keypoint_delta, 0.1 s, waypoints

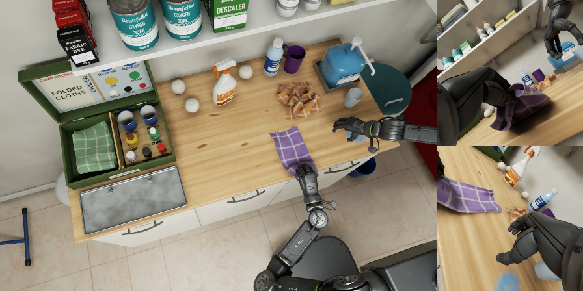R 503 1092 480, -7 100 5, -78 -8 62, 52, tips 13 7 105, 17 72 105, 3 72 105, -11 73 102, -23 74 92. L 348 1115 349, -8 55 83, 18 83 -53, 0, tips 13 -32 106, 19 -42 105, 7 -42 107, -10 -38 102, -23 -40 92. Base. Camera 2077, 1 93 37, 100 -1 0

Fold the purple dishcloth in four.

R501499501503501496496500502t500500500i500499500m500500500l500500500 L496481516506524479503520488t503470486i497516492m497509495l500499500 B500499500
